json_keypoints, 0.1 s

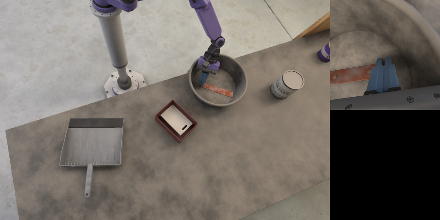R 514 308 879, 42 -36 -83, -65 -76 0, 4. Camera 899 -91 1848, -30 18 -94, 36 93 6
{"arm": {"points": [463.8, 351.4, 979.4, 521.6, 317.3, 879.2, 506.5, 299.4, 879.3]}}

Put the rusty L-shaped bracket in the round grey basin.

{"arm": {"points": [464.2, 351.2, 978.6, 527.1, 323.6, 878.2, 501.0, 292.7, 878.5]}}
